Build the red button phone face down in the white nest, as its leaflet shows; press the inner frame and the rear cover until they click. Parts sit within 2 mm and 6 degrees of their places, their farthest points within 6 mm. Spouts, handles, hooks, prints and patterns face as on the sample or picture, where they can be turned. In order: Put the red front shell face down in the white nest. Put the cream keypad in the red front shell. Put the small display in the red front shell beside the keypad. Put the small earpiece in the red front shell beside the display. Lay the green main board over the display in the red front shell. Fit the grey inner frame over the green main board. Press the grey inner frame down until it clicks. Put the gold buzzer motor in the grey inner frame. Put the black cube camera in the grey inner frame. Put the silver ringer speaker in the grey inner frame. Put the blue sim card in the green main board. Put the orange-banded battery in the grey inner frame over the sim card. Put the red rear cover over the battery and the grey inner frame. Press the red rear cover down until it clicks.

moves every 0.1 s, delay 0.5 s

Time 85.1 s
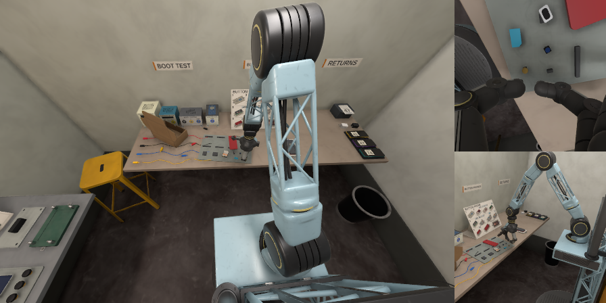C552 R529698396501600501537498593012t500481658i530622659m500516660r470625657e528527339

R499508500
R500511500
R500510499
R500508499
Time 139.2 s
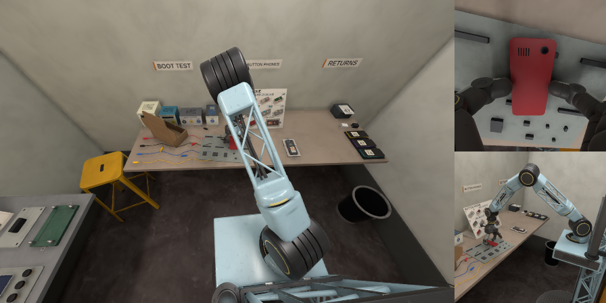C552 R509704430501600500600499507048t500463659i530619661m500535662r470620661e498550351

hold
R500499500
hold
hold
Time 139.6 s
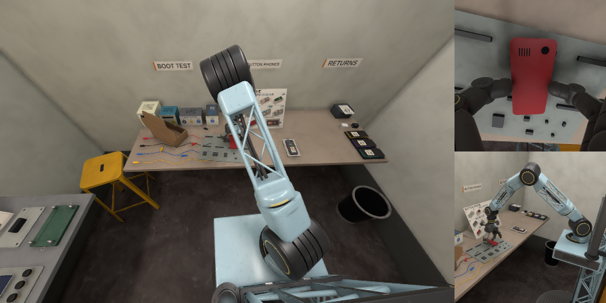C552 R509701430501600500600499507047t500464658i530612667m500534662r470614666e498548350

hold
R509496499t500503499i500499501m500495498r500499501
R520491498t500504499i500494504m500493498r500493504
R536488496500500499500i500492505r500492505
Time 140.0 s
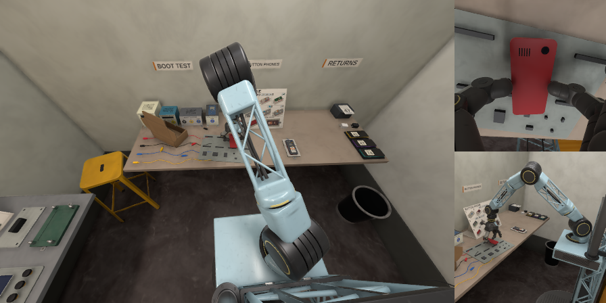C552 R509699430501600500600499507047t500464659i530610667m500534662r470610668e499547349

R547489495499500499500t500504499i500492505m500493498r500492505
R555491495499501498500i500492505r500492504
R559493494i500493504
R559496493499501498500r500495502
R559498493i500498501r500497502
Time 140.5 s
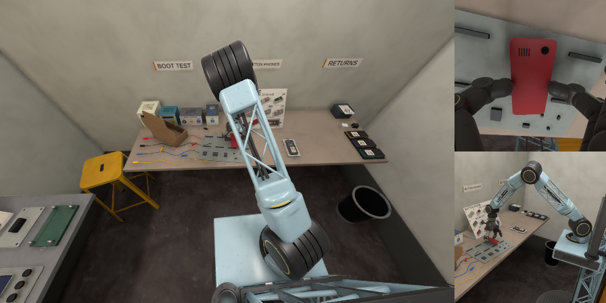C552 R513697430501600500600499507047t500464658i530609669m500534662r470609669e501546349

R559499494499500498500
R559499494499500498500
R559500494
R559501494499501498500
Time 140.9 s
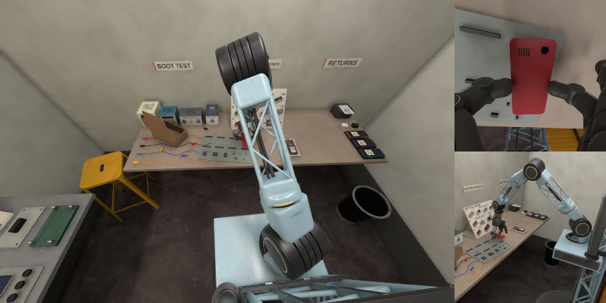C552 R531693428503600500600497507047t500464658i530600674m500534662r470599674e510542349

R560502494e525505510
R559503494499501498500
R559504494
R558506494499500498500
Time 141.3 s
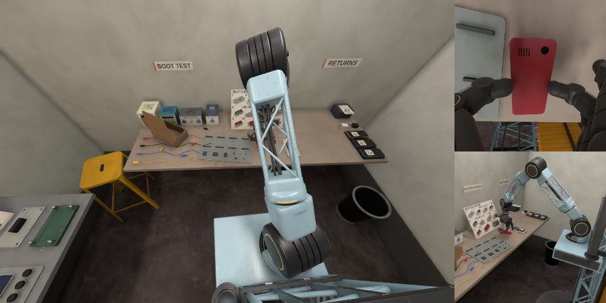C552 R558693425505600498600495506047t500464659i530597676m500534662r470596676e522540352

R556509494
R550511495500501498500
R539512496500501498500
R525511496
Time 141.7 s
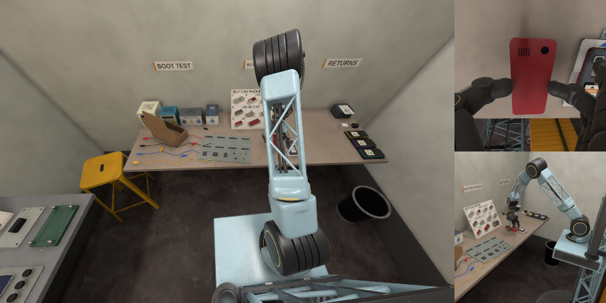C552 R583693422507600497600493505047t500464659i530597676m500534662r470595677e533542356

R512506499
hold
R500500500
hold
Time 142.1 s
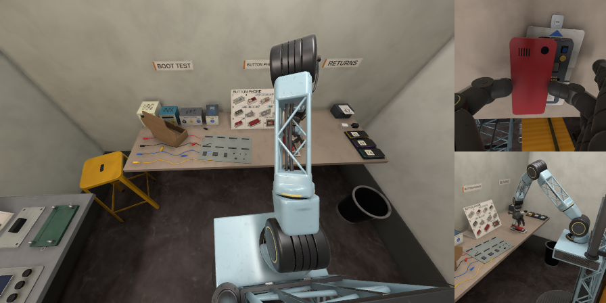C552 R605697420509600496600492505047t500464659i530597676m500534662r470595677e546546361

hold
R500503500
R499506500
R499507500
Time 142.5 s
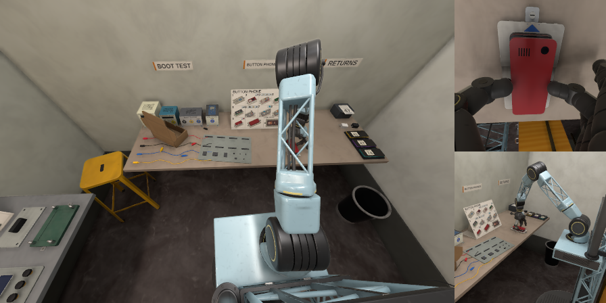C552 R612700419510599496599491505047t500464659i530597676m500534662r470595677e550549363

R500505500t500503499i500499500m500494498
R501503500t500501500m500498500
Rt500500501i500501500m500500501
R500501500t500499501i500501500m500501501
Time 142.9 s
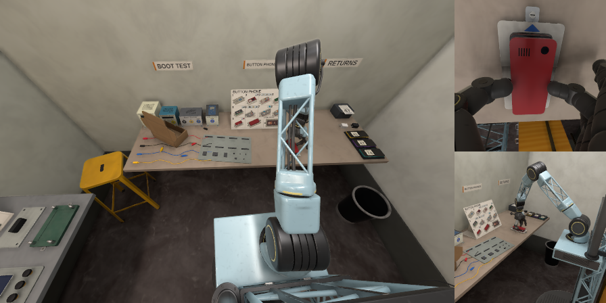C552 R612700419510599496599490505047t500464659i530597676m500534662r470595677e550549363

Rt500499502m500501503
Rt500498503m500502503
hold
R500499500
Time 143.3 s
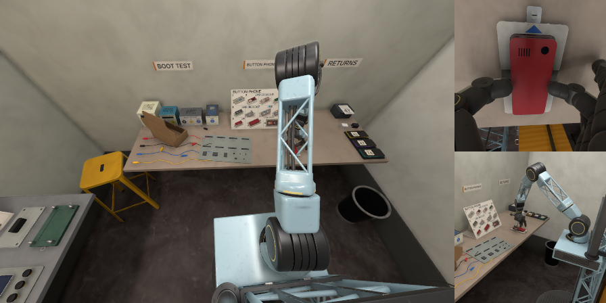C552 R612702419510599496599490505047t500464658i530596676m500534662r470595677e550550364

R500497500m500501502
R500495500
R501495500i500502499m500500501r500502499
R500496500i500514492m500500499r500515491
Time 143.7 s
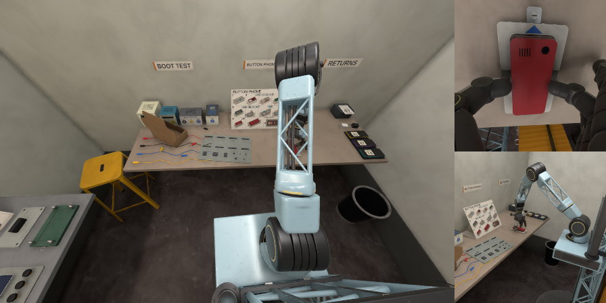C552 R612702419510599496599490505049t500463660i530597676m500535663r470595677e550550364

Rt500499500i500516490r500517490
Ri500515490m500501499r500516490
Rt500501498i500517487m500500498r500518487
Rt500505495m500496495
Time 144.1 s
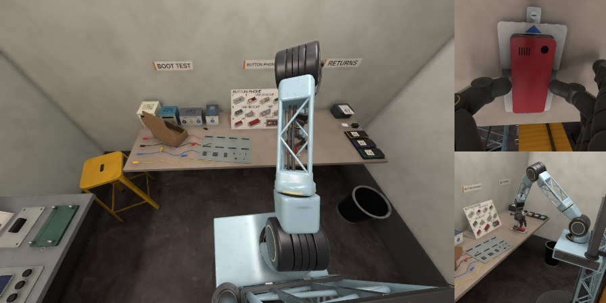C552 R612701419510599496599490505052t500462662i530597676m500537666r470595677e550550364

R501501500t500508496m500493496
Rt500510497i500502498m500491497
Rt500498501m500499498
Rt500499499i500497502m500497498r500498502
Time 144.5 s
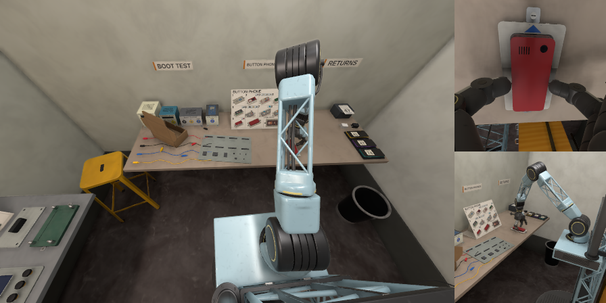C552 R612700419510599496599490505052t500461662i530614665m500537665r470613666e550549363

Rt500507498i500493506m500489497r500493506
Rt500506500i500501499m500497501r500501499
Rt500502500m500501501
R500501500t500502500i500501499m500499500r500502498
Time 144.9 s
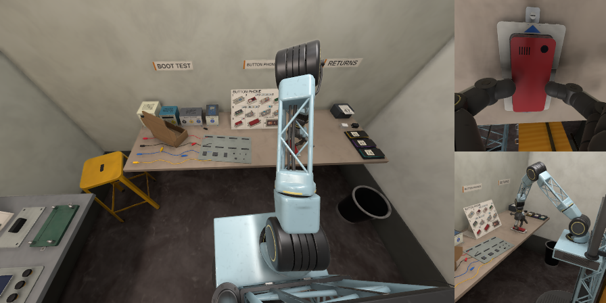C552 R612701419510599496599490505037t500469657i530624657m500529660r470624658e550549363

R501501500t500500501i500502498m500500501r500502498
R501501500t500499500i500501500m500498500r500500499
R501501500t500500501i500502498m500501501r500501499
R500503500r500501499
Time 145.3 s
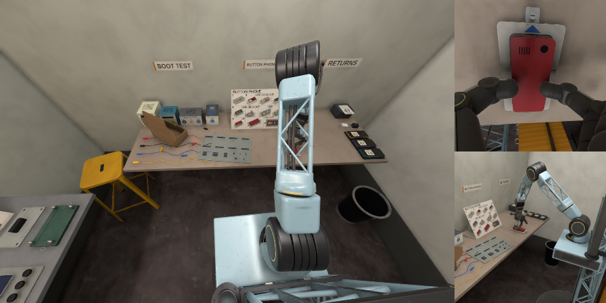C552 R612701419510599496599490505028t500472657i530622660m500524659r470622660e550549363

R500505500t500501500i500501499
R500507500i500503497
R501509500i500503497
R502511500t500499502i500504496
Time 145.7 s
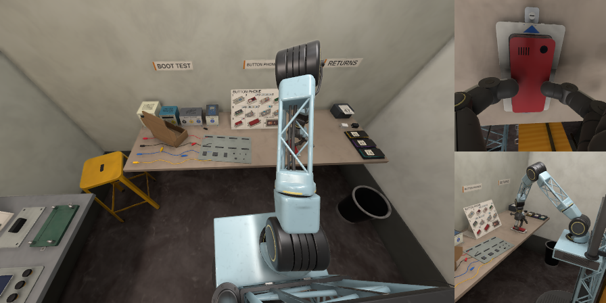C552 R613701419510599496599490505029t500472658i530624657m500524660r470624658e550550363

R502513500t500499503i500503497
R502515500
R502516500t500499503m500498500r500499501
Rt500501503i500501499m500495499r500495505
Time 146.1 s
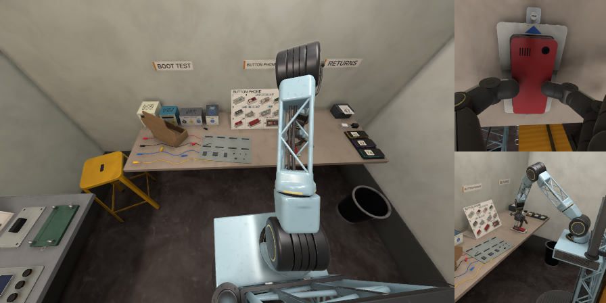C552 R612702420510599496599491505028t500473656i530622660m500525660r470624657e551550364

R502514500t500501503i500501500m500493499r500493506
R502510500t500500504i500502498m500496500r500496503
R503504500t500498505i500503497m500502502r500502498
R503498500t500496505i500505496m500507502r500506495
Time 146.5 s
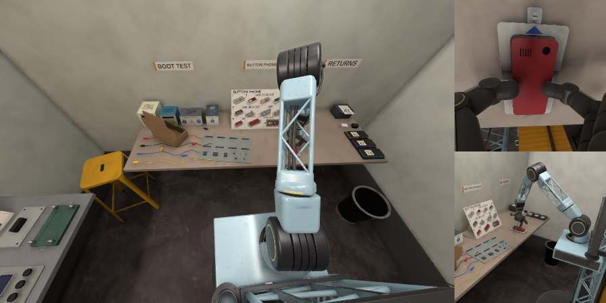C552 R612703420509600496600491505029t500474654i530621661m500526659r470624657e552550365

R502493500t500496505m500507502
R501487500t500496504
R500483500t500497502r500501499
R500487499t500499500
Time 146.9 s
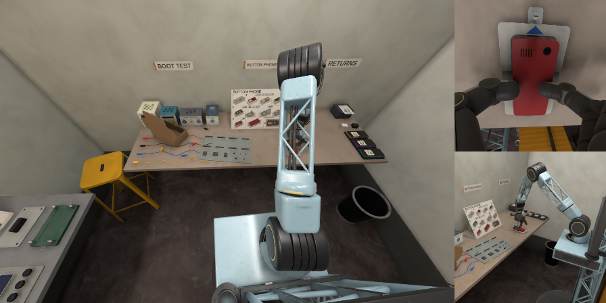C552 R612703420508600496600492505024t500474653i530620661m500521657r470618662e552550365

R500495500
hold
hold
R500497500t500499500m500502500
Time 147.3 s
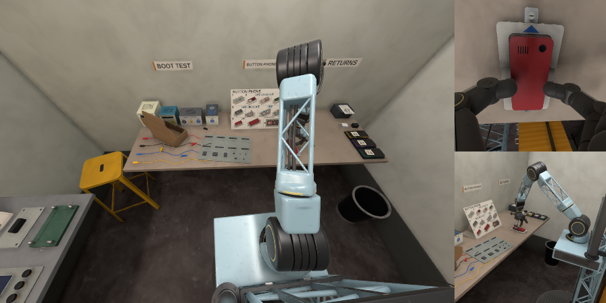C552 R613699419510599496599491505035t500470658i530625657m500528660r470624657e550549363

R500493500t500495500m500505500
R500488500t500492503m500508503
R499485500t500489509m500510509
R500482500t500488513m500507510
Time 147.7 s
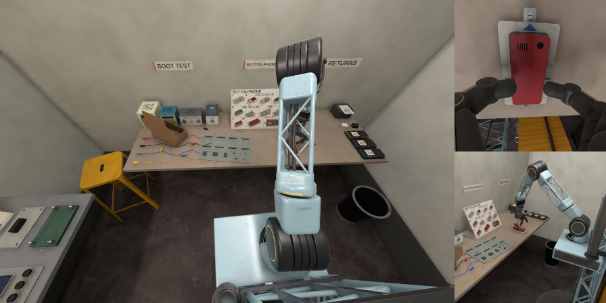C552 R613697419510599496599490505036t500469658i530625657m500528660r470625657e549547362

R500479499t500490514m500511514
R501475499t500490510m500511510
R500473500
R500472501
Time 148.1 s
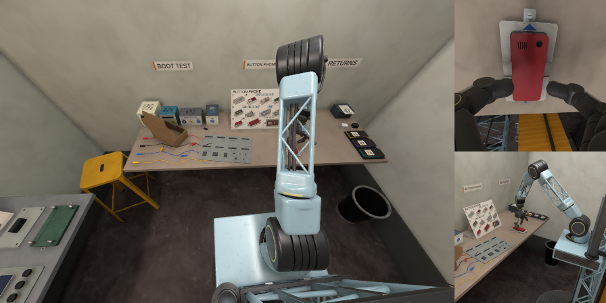C552 R613694419510599496599490505044t500466658i530625657m500533661r470625657e549546360

R500471500
R500472500
R500474500t500500499
R500479500
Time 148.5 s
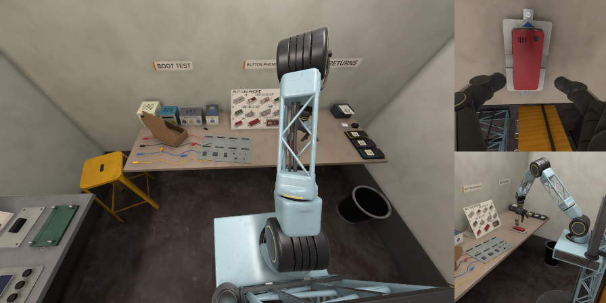C552 R613684419510599496599490505076t500450675i530625657m500549677r470625657e548541357

R500481500
R500485500
R500488500
hold
